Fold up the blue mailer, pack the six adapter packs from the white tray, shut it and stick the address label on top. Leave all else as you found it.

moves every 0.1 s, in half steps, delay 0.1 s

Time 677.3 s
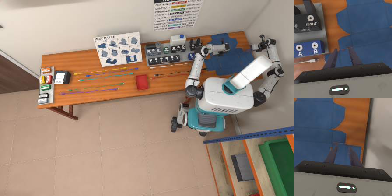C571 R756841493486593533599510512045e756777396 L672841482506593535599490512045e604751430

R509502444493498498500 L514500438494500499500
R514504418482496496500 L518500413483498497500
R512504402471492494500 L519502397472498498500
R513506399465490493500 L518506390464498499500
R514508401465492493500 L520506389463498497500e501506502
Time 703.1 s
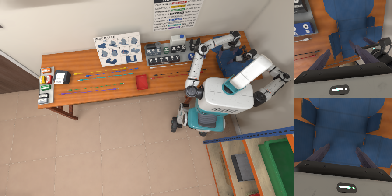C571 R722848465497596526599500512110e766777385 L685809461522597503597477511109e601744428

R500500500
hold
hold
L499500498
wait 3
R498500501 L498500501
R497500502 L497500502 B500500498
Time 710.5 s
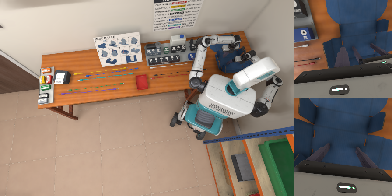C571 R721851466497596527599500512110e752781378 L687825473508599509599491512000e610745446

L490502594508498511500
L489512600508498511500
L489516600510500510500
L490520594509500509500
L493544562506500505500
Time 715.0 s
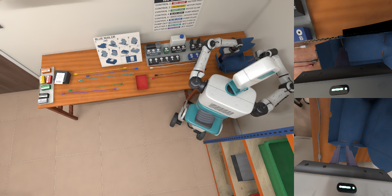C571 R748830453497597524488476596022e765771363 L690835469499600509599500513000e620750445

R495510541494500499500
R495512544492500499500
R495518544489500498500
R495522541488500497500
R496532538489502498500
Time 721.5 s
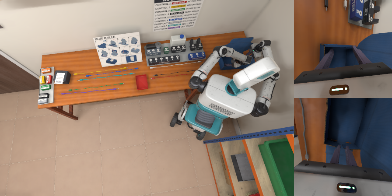C571 R746837470499599511487488599021e741771387 L692838466472581551473442577079e641754433

L494526499500502503500
L492528499500504503500
L490530497501508504500
L489532495499510506500
L486534495499514506500
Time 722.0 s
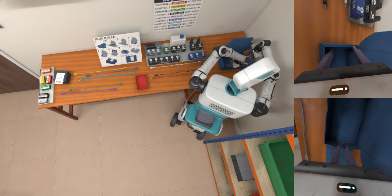C571 R746837470499599512487488598021e741771387 L693840467476581553475442578078e640754434

L484536495499520506500
L480538493498522507500
L481536494498522507500
L490510503501518504500
L490510500501512504500
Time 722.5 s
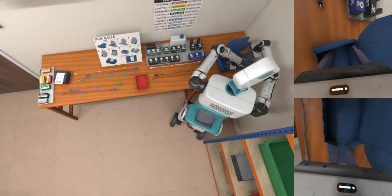C571 R746837470498599511487489599022e740772388 L691844466484581556488442580079e636753436

L491510501499500506500
L494512502498492504500
L497512502498486504500
L500510503500484503500
L502510503500490503500
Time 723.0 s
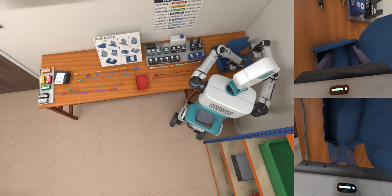C571 R746837470498599511487489599022e740772388 L690844466479581555484442580079e638754436

L504508505500496500500
hold
hold
R494514505500492500500 L503502500
R484508509500484500500 L500498497
R472508506500488500500 L500498497
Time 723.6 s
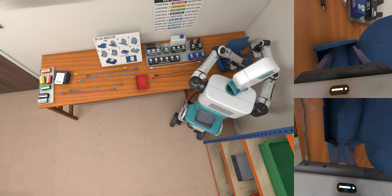C571 R745837470499599510485489598021e740771388 L690844466477581554483442580079e639755435

R462508498
R464508494
R470510492
R481516494
R493522498
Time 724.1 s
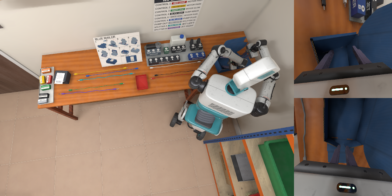C571 R737837469498599511480489597022e741771387 L690844465477581554482442579079e639754435

R498528497
R498532497
hold
hold
R499532498 L500504497500486510488e522532489
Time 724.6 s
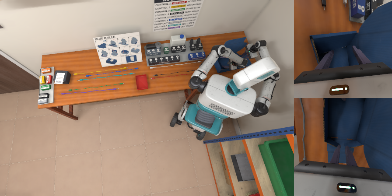C571 R737837469499599512480488597021e741772387 L690844465477581554482442579079e639754435

R502532499 L499504491499470516500
L497506490498464504500
R500532500 L496508491497464490500
L494510492496464481500
R497532500 L490506497494466475500
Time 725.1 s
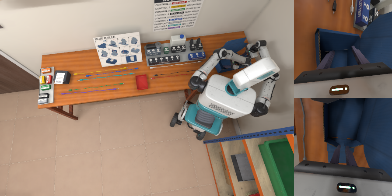C571 R738837469498599511480489597021e741772387 L689844463463581546464442574067e644761432

L489506495487478472500
L489504495479494468500
L489500491462516461500
L489492491448536459500
L486490495453550473500
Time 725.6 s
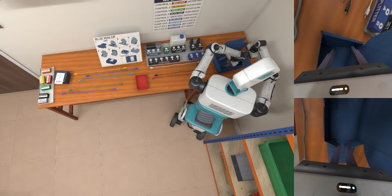C571 R737837469498599511480489597021e741772387 L686843460489597521445476580067e618757447

L485494496470556490500
L489496498495556506500
L490496500516548518505
L495492504543524528500
L496486508562500531513
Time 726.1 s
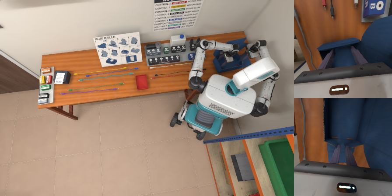C571 R738837469498599511480489597021e741772387 L683841459497599511485489598067e612758449

L494484512562482534500
L490484510548470529500
L485490506530462510500
L481498504514460492500
L485504503503474490500
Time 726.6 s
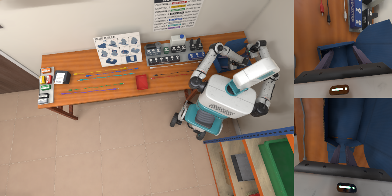C571 R738838469498599511480489597021e741772387 L681836460468580550477442578080e634752438

L494504502
hold
hold
L496508501
L490510500
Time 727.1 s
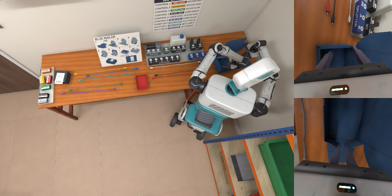C571 R738838469499599511480489597021e741772387 L679836460466581548465442573080e633753439

L489510498
L487510499498500501500
hold
hold
hold
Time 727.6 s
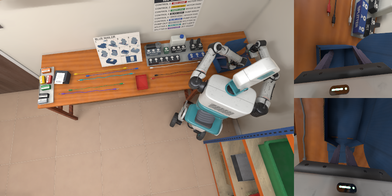C571 R737838469498599511480489597022e740772387 L678837460468581549464442573080e632752439

L492510499500496500500
L490514500502490499500
L490520500500492500500
L494524499
L494524499
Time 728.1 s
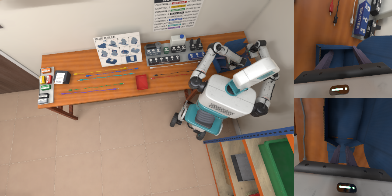C571 R737837469498599511480489597022e740772388 L677839460467581549458441569080e632754440

L494522499
L493522500
hold
hold
L492520499492510503500
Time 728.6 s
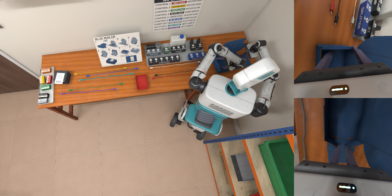C571 R737837469498599511480489597022e740772388 L677840460467580550458440568082e633754439

L490520497492518503500
L488520497492520503500
L485520496491520504500
L482520496490518507500
L484520495491516509500
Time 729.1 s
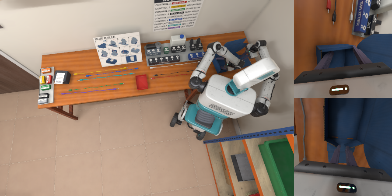C571 R737838469498599511480489597022e740772388 L677840460474580555465440572082e630752441

L485520493
hold
L482520493489504508497
hold
hold
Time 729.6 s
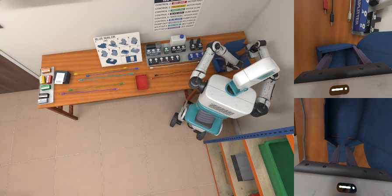C571 R737838469498599511480489597022e740772388 L677840460477580556469439573081e628751441

hold
hold
L489518495492502506500
R502526499 L493518498495502504500
R502512499 L496518498497502502500
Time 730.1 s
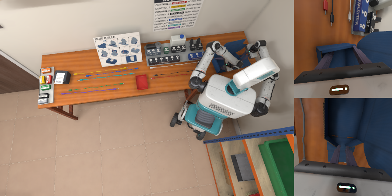C571 R737838470498599511480489597022e740772388 L677840460477579556469439573080e629751441

R500494500 L497516500497500500500
R507476500504496502500
R514466502510494503518 L498516497
R518492504
R514532505503500500500
